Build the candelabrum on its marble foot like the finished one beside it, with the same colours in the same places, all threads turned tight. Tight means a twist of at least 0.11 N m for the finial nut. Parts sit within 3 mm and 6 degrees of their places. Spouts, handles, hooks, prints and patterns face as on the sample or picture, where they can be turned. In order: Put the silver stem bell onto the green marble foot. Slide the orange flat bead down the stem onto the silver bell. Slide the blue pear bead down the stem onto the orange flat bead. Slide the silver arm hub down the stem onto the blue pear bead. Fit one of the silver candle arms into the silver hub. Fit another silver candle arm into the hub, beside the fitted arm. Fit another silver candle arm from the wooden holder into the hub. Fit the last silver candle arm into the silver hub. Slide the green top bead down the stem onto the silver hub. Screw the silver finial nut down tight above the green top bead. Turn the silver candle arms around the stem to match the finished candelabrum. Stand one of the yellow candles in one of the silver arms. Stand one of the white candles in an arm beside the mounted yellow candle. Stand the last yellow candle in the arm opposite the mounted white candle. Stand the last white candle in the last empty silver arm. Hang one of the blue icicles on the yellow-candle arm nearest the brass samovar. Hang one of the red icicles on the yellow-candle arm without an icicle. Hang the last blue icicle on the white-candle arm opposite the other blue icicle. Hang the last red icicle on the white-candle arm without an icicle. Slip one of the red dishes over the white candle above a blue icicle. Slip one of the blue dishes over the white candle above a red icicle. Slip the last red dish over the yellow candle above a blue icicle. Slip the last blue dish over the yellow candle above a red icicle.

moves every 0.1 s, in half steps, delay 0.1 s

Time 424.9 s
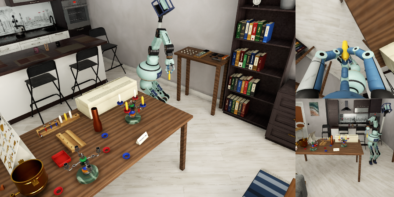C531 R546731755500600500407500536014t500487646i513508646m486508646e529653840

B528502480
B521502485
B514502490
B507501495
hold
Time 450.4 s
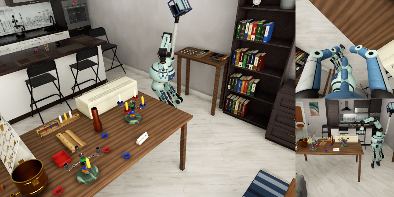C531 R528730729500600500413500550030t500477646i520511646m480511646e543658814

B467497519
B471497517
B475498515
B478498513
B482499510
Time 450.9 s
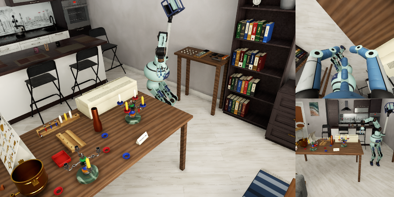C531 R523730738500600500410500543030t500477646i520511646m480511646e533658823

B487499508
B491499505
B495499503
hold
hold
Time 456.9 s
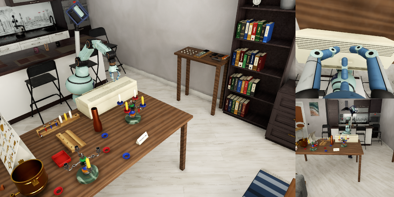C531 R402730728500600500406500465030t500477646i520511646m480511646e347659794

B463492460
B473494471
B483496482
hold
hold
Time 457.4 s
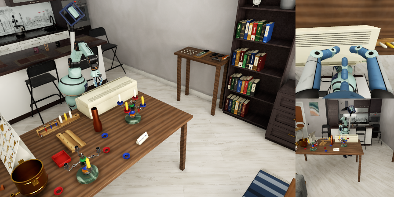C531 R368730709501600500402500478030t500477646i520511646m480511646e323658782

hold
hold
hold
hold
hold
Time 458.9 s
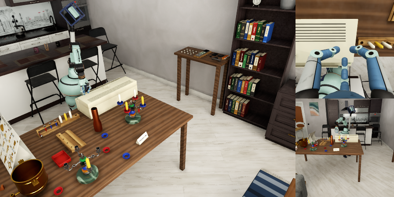C531 R339744694501600500404501473030t500477646i520511646m480511646e313659774

R410542456501496502500
R410542456501496502500
R411544457498496501500
R411546457498494501500
R415548460
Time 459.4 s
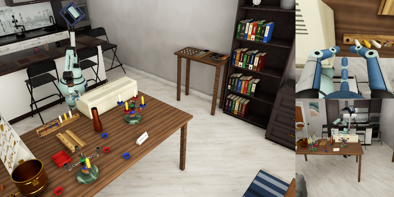C531 R315756682500600500405500469030t500477646i520511646m480511646e303666764

R431562466500496500500
R449570476500496500500
R472562487
R491542494498498501500
R500522500
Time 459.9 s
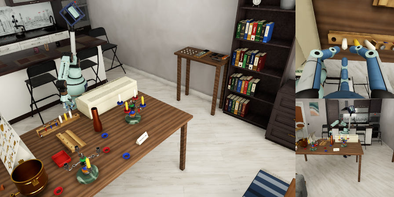C531 R301772674500600501406501466030t500477646i520511646m480511646e296676754

R501508502
hold
hold
R499512503
R499526506
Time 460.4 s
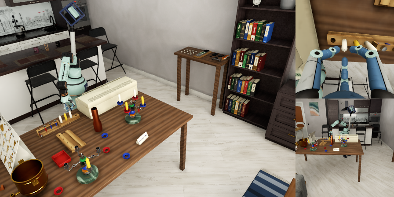C531 R301774675500600500406500465030t500477646i520511646m480511646e296677754

R499536506
R499540503
R500534500
R500524500
R500512500
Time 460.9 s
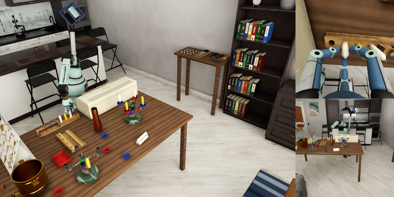C531 R301784675500600500406500466030t500477646i520511646m480511646e296681752

hold
hold
Rt500504500i496498500m504498500
R500500500
Rt500504500i496498500
Rt500504500i496498500m504498500
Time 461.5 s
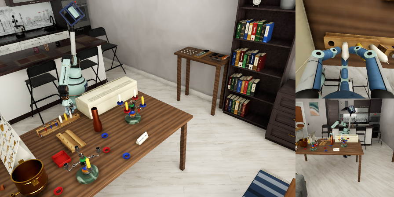C531 R301784675500600500406500466023t500480646i517510646m483510646e296681752

Rt500504500i496498500
Rt500504500i496498500m504498500
Rt500505500i500501500m500501500
Rt500502499i496498498m504498498
Rt500507496i489494494m510494494
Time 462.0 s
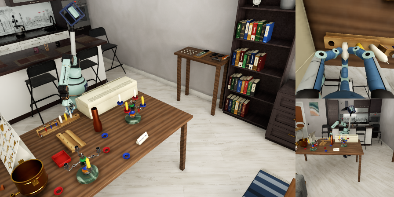C531 R301784675500600500406500466017t500485647i515509647m485509647e296681752

Rt500510494i483490490m516490491
Rt500511494i483490490m516491491
hold
Ri484491491
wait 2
R500482500
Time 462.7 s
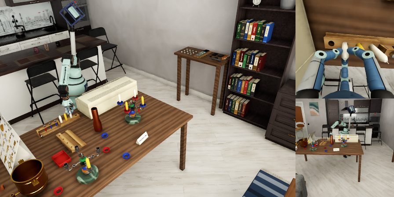C531 R301784675500600500406500466014t500486646i513507646m486508646e296681752

R500462500
R500446500500504500500
R501434502500512500500
R506416501500520500500
R512400504500528500500
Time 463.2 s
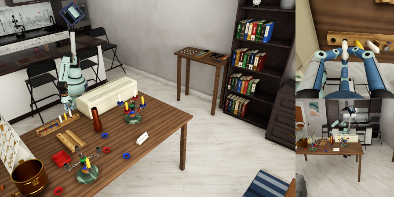C531 R301774676500600500405500469014t500486646i513507646m486508646e296676755

R523396509500532500500
R534400516500532500500
R551408520502532499500
R564418525502532499500
R577432531500532500500
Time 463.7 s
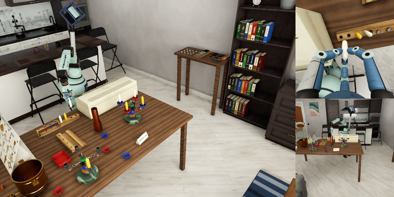C531 R308747679500600500400500497014t500486646i513507646m486508646e298665763

R587444535500532500500
R594458539502532499500
R597470540502532499500
R594482539500532500500
R589486535500530500500
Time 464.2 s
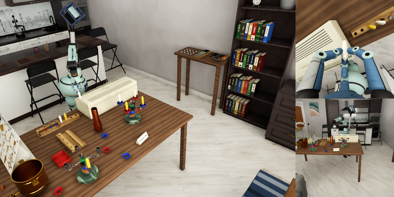C531 R332733689500600500404500527014t500486646i513507646m486508646e308659771

R567492526502522499500
R542496518501514497500i484492491
R520498509
R507498503
hold
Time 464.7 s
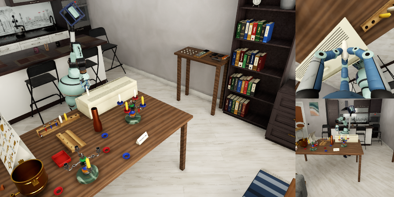C531 R347731696500600500410500544014t500486646i513508646m486508646e314659775

hold
B501500501
B506502506
B514504516
B525507527
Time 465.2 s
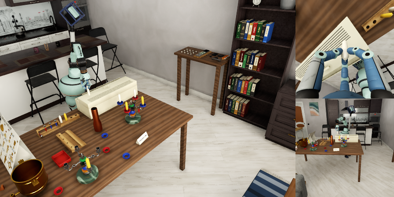C531 R350730697501600500410501543014t500486646i513508646m486508646e315659776

B536511538
B544514548
B551517556
B556519562
B560520567
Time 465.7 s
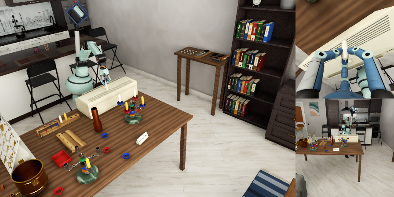C531 R395731719501600500404500527014t500486646i513508646m486508646e344659789

B563521569
B564522571
B563522569
B560521567
B554518561
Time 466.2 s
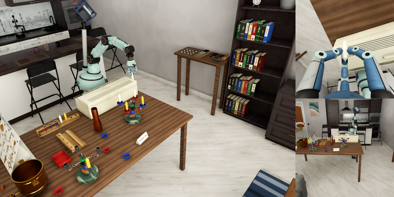C531 R454731767500600500400500501014t500486646i513508646m486508646e386659821

B549516554
B541513545
B532510536
B523507526
B513504514
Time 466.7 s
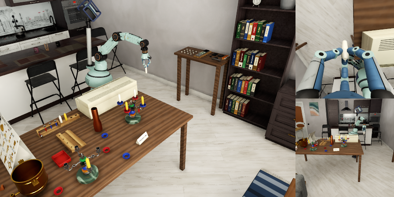C531 R485731807500600500401500483014t500486646i513508646m486508646e411659851

Ri483493491 B505501503
B504499495
B510499489
B518499483
B525498477
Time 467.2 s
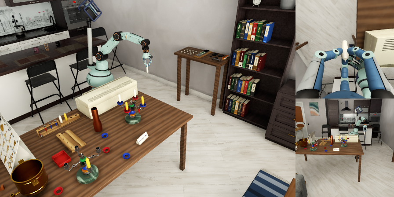C531 R488730809500600500401501485014t500486646i513508646m486508646e416659855

B530498472
B535498467
B541497461
B546496456
B551495451
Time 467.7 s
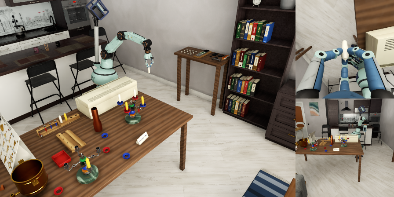C531 R492730804501600500400501496014t500486646i513508646m486508646e424659858

B555495447
B559494443
B562494441
B565493438
B568492434
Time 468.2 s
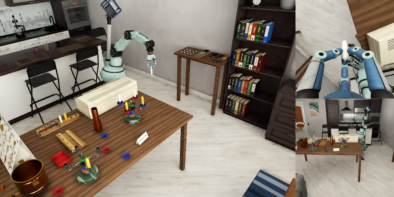C531 R499730794501600500401500517014t500486646i513508646m486508646e443659861

B570492432
B571492432
B573492430
B572492430
B573492429
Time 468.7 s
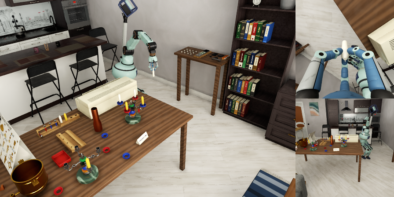C531 R505730779501600500409500542014t500486646i513508646m486508646e467659858

B573492430
B572492432
Ri484492491m516493492 B571492432
B567493435
B565493437
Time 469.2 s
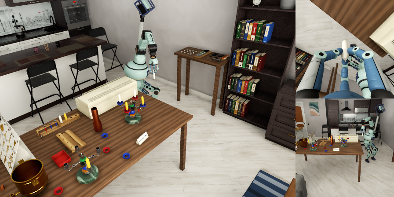C531 R506730763500600500423500564014t500486646i513508646m486508646e490659849

B562494441
B559494443
B555495447
B551495451
B545496456
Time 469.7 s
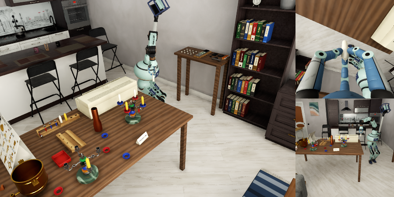C531 R503730749500600500440500580014t500486646i513508646m486508646e510659835

B540496461
B535497466
B530498471
B524499477
B518499483
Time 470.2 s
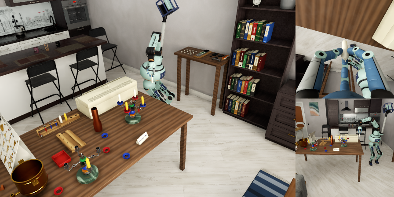C531 R501731743500600500450500586014t500486646i513508646m486508646e516659828

B512499489
B506500495
hold
hold
hold
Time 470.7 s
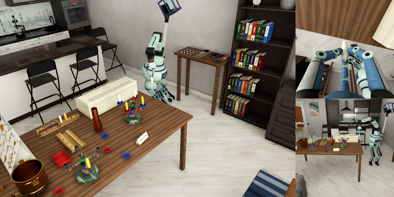C531 R500730741500600500452500588014t500486646i513508646m486508646e519659825

hold
hold
hold
hold
Rm516492491 B501500499
B504500497
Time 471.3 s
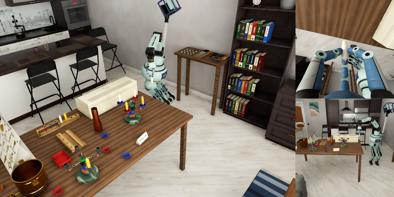C531 R500730741500600500452500588014t500486646i513508646m486508646e519659825

B509501495
B514501492
B518501490
B521501487
B525501485
